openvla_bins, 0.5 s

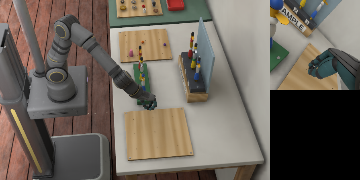R 60 77 1573, 3 67 74, 100 3 -6, 5, tips 12 29 105, 21 45 106, 5 47 106. Base. Camera 1286, -3 -67 -74

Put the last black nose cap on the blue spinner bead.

117 46 118 127 118 115 0 128 128 128 128 128 128 128 128 128 128 128 128
